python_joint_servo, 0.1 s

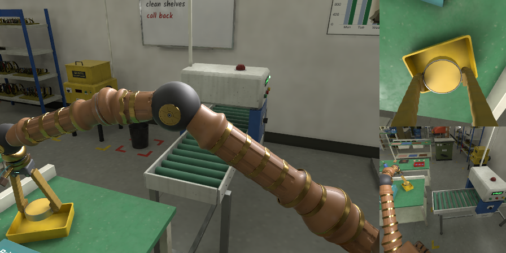R joints -56 51 59 -13 69 83, 701 893 96, 19 -8 -98, 38 93 0, 100. Camera -291 703 780, 84 -36 -40, -39 -92 -1
arm.servo_j([-0.977, 0.883, 1.022, -0.220, 1.198, 1.442])
arm.gripper.move(0.100)

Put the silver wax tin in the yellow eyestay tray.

arm.servo_j([-0.978, 0.888, 1.025, -0.221, 1.190, 1.445])
arm.gripper.move(0.081)
